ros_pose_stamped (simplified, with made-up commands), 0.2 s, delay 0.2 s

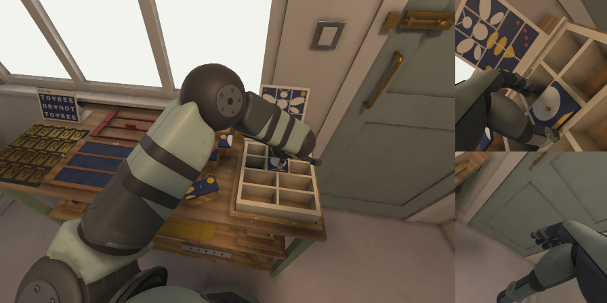R 430 -358 261, 0 0 -100, 100 0 0, 81, tips 13 -10 103, 18 89 104, 3 90 105, -11 90 102. L 581 56 103, -2 4 -100, -96 -28 1, 62, tips 13 -2 104, 20 -77 105, 6 -77 106, -9 -34 55. Base. Head 26 49. Camera 126 32 629, 59 29 -75, 44 -90 0
right_pose: {position: {x: 0.4302, y: -0.3581, z: 0.2610}, orientation: {x: -0.707, y: -0.707, z: 0.000, w: 0.002}}
right_gripper: {position: 0.0806}
right_thumb: {thumb_x: 0.0125, thumb_y: -0.0103, thumb_z: 0.1033}
right_index: {index_x: 0.0178, index_y: 0.0890, index_z: 0.1043}
right_middle: {middle_x: 0.0033, middle_y: 0.0896, middle_z: 0.1053}
right_ring: {ring_x: -0.0106, ring_y: 0.0899, ring_z: 0.1022}
left_pose: {position: {x: 0.5810, y: 0.0561, z: 0.1028}, orientation: {x: -0.798, y: 0.602, z: 0.019, w: 0.008}}
left_gripper: {position: 0.0624}
left_thumb: {thumb_x: 0.0128, thumb_y: -0.0020, thumb_z: 0.1044}
left_index: {index_x: 0.0197, index_y: -0.0767, index_z: 0.1054}
left_middle: {middle_x: 0.0058, middle_y: -0.0772, middle_z: 0.1056}
left_ring: {ring_x: -0.0085, ring_y: -0.0340, ring_z: 0.0549}
base: {forward: 0.0000, left: 0.0000, turn_left: 0.000}
head: {pan: 0.450, tilt: 0.851}

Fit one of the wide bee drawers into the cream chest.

right_pose: {position: {x: 0.4295, y: -0.3575, z: 0.2616}, orientation: {x: -0.707, y: -0.707, z: 0.000, w: 0.001}}
left_pose: {position: {x: 0.5588, y: 0.1415, z: 0.1178}, orientation: {x: -0.798, y: 0.602, z: 0.019, w: 0.007}}
left_gripper: {position: 0.0629}
left_thumb: {thumb_x: 0.0129, thumb_y: -0.0022, thumb_z: 0.1044}
left_index: {index_x: 0.0198, index_y: -0.0765, index_z: 0.1054}
left_middle: {middle_x: 0.0058, middle_y: -0.0775, middle_z: 0.1056}
left_ring: {ring_x: -0.0085, ring_y: -0.0340, ring_z: 0.0551}
